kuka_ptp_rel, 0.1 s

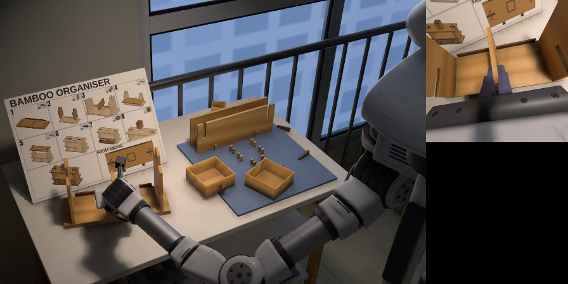R joints -75 61 78 81 91 56 38, 858 225 71, 63 -43 -65, -54 -84 3, 7. Torso joints 625. Base. Camera -92 927 1081, 54 -61 -58, -74 -68 3

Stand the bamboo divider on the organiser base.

PTP_REL {A1 -0.01, A2 -0.06, A3 0.20, A4 0.06, A5 0.19, A6 -0.15, A7 0.22}
GRIP(0.4)
